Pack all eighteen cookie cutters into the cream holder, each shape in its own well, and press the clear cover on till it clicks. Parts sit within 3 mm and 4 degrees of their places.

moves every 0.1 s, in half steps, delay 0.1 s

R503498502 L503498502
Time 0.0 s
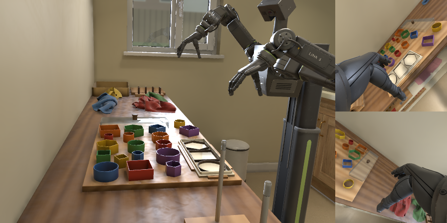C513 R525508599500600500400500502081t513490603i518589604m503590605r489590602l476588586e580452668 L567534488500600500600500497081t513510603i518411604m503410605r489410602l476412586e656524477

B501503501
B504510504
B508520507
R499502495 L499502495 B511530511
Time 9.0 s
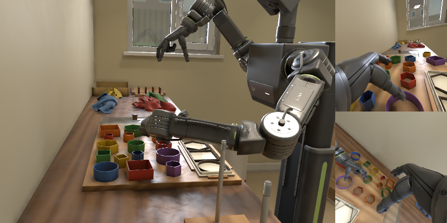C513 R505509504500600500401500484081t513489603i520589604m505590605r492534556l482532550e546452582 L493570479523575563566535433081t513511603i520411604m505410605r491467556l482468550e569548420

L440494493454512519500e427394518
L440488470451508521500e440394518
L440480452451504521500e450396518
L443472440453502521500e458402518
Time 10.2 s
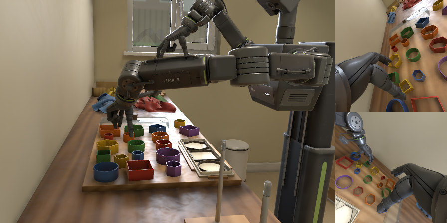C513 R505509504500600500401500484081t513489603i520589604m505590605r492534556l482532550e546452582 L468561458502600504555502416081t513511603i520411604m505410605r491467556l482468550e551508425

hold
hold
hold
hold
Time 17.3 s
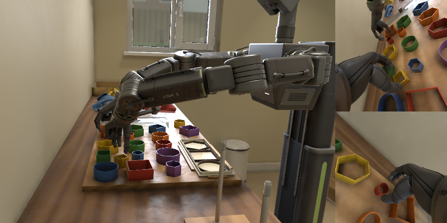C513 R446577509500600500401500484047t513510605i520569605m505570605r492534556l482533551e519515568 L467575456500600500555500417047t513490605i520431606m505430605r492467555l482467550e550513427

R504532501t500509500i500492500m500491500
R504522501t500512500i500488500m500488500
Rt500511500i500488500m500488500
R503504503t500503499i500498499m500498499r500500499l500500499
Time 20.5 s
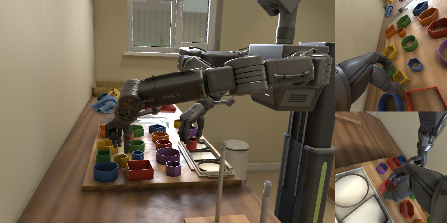C513 R524570464500600501417500444028t513519604i520560605m505559605r492534548l482534544e523510550 L467575456500600500555500417047t513490605i520431606m505430605r492467555l482467550e550514427

R581508457498484500500
R562510468500486500500
R537506483
R518504492
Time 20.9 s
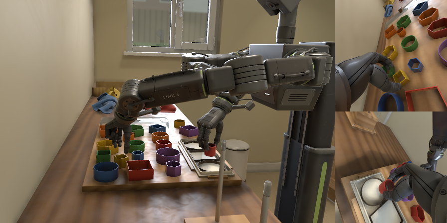C513 R536572456500600500422500438028t513519604i520560605m505559605r492534548l482534544e526516542 L467575456500600500555500417047t513490605i520431606m505430605r492467555l482467550e550514427

hold
hold
hold
R501502502496500499500 L503498503
R499506504494500499500 L503500503
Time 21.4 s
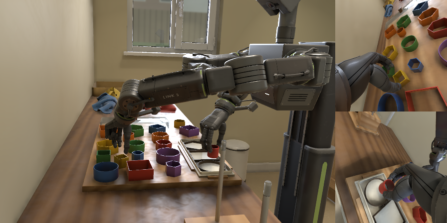C513 R538572456500600500423500437028t513519604i520560605m505559605r492534548l482534544e527517540 L467575456500600500555500417047t513490605i520431606m505430605r492467555l482467550e550514427

R499512504494500499500 L501514502500496500500
R499518504e500528508 L501528504500494500500
R501524502e502538507 L501540504
R501530502e505544505 L503542503t500497500i500503500m500503500
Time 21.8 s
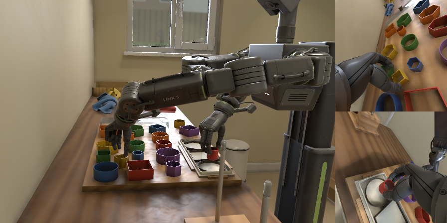C513 R537574456501600498423499437028t513519604i520560605m505559605r492534548l482534544e527519542 L467577456500600500557500418047t513490605i520431606m505430605r492467555l482467550e550515427

R501532502e504542507 L501532502t500492500i500508500m500508500
R501532502e507542504 L504522501t500488500i500512500m500512500
R501526502e507540504 Lt500489500i500511500m500512500
R501520502t500508498i500495499m500497499r500501499l500501499e507534504 L503504503t500497499i500502499m500501499l500500499
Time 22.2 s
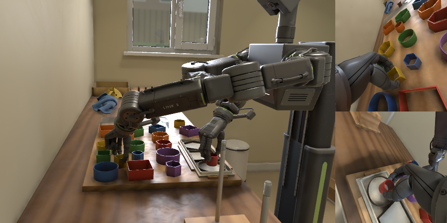C513 R537580456501600498423499437028t513519604i520560605m505559605r492534548l482534544e528526542 L467583456500600500558500418031t513483605i520439606m505439606r492467555l482467550e549518428

R501514502t500503500i500498500m500499500r500501500l500501500e505524503 Lt500493498i500502498m500501498r500499498l500500498
R501510502t500499500i500501500m500501500r500499500l500500501 Lt501488497i499504498m500503498r500500497
Rt500499500i500502500m500501500r500499500l500499501 Ll500500498
R501500502t500498500i500502500m500502500l500499500 L501498502i499506499m500505499r500500498l501500498
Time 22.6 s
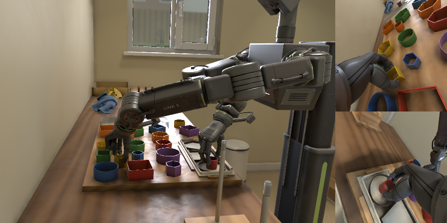C513 R537582456501600498423499437030t512518605i520561606m505560605r492534548l482535544e529530543 L467583456500600500558500418030t513482604i520439605m505439605r492466553l482467548e549518428

R501490502t500498500i500503500m500503500 L503490503r500500498
R501478502t500495500i500505500m500506500r500500501l500500501 L501478502r500500498l501500498
R501460502t500494500i500506500m500506500r500500503 L501456502r500500498l500500498
R500448502i500504500r500500506l501499504 L506440500
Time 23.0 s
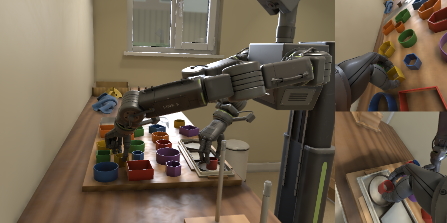C513 R537580456501600498423499437038t512514604i520565606m505565605r492534548l481534544e528530543 L467582456500600500558500418030t513482604i520440605m505439605r492467551l483467546e549518428

R480448505500502500500 L521444483500502500500t501489498r500500498l500500498
R454458509500504500500t500498500i500501500m500502500l500500503 L541458463500508500500
R422470515500506500500i500502500r500500502l500500502 L564470436500512500500e549478438
R398478519500506500500e481480532 L584476421500516500500e567478426
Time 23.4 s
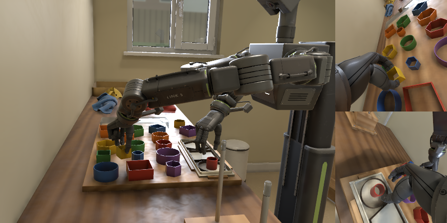C513 R533573456501600498422499437045t512510604i520568606m505568605r492534553l482533548e527526544 L470574452500600500556500417030t513482604i520440605m505439605r492467549l482467544e552513424

R381484521502508500500i500501500r500500502l501499502e483480535 L602478415500516500500r500499499l500499499
R374488523502508500500e486484531 L616480420500518498500
R372494523500508502500e489490526 L628484436500518498500
R372498525500508502500 L635486456500518498500
